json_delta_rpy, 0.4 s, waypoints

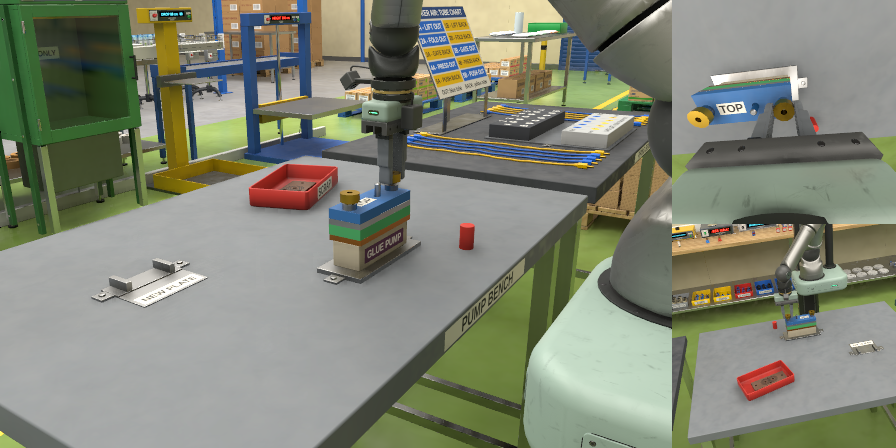R 499 -239 127, 0 0 -100, -3 -100 0, 28. Base. Camera 6 637 383, 54 -78 -32, -83 -56 -1

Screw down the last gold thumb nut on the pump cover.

{"arm": {"rotation": {"roll": 0.0, "pitch": -0.1, "yaw": 18.3}, "grip": 0.39}, "base": {"forward": 0.0, "left": -0.4, "turn_left": 0.0}}
